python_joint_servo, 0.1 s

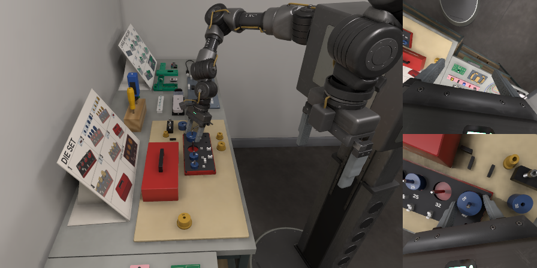R joints 79 65 -123 114 -33 -28 -73, 427 -395 46, 30 10 -95, 32 -95 1, 60. L joints 146 34 -121 136 -60 34 -171, 371 229 421, 0 0 -100, 0 100 0, 110. Torso joints 876. Base. Camera 713 523 755, -27 -76 -59, -95 32 2
right.servo_j([1.377, 1.129, -2.141, 1.994, -0.573, -0.483, -1.275])
right.gripper.move(0.060)
left.servo_j([2.544, 0.588, -2.110, 2.371, -1.042, 0.588, -2.989])
left.gripper.move(0.110)
torso.move(0.876)
base.move(0.000, 0.000, 0.000)

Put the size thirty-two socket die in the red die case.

right.servo_j([1.386, 1.134, -2.139, 2.002, -0.586, -0.482, -1.269])
left.servo_j([2.545, 0.588, -2.109, 2.372, -1.041, 0.588, -2.988])
